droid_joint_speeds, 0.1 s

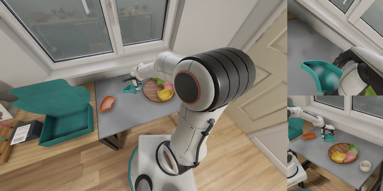R joints -22 9 122 -20 16 17, 580 219 105, -1 -1 -100, 96 27 -1, 90, tips 22 10 177, 34 122 178, 9 122 178, -14 61 79, -31 60 72. Torso joints 449. Base. Camera 15 157 727, 60 -1 -80, -1 -100 0

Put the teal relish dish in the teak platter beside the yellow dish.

[0.14, 0.07, -0.09, 1.15, 0.00, -1.45, 0.44, 0.000, 0.000, 0.000, 0.000, 0.000, 0.000, 0.000, 0.000, 0.000, 0.000, 0.000, 0.000, 0.000, 0.000, 0.000, 0.000, 0.000, 0.000, 0.00]
